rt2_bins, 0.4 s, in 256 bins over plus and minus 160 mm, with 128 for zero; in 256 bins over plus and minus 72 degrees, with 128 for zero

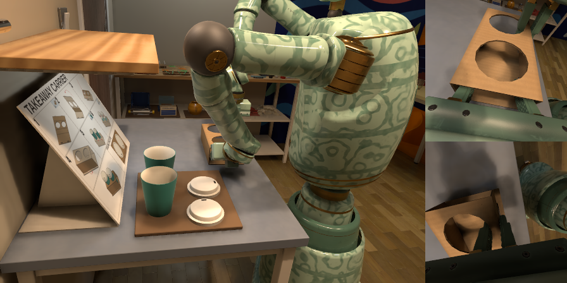R 361 -9 43, 0 0 -100, -93 -38 0, 15. L 354 115 17, 34 -77 -54, -91 -41 0, 62. Base. Camera 212 959 437, 19 -89 -40, -97 -24 8

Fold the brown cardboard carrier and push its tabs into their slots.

0 129 128 123 128 128 128 234 128 128 128 128 128 128 111 128 128 128
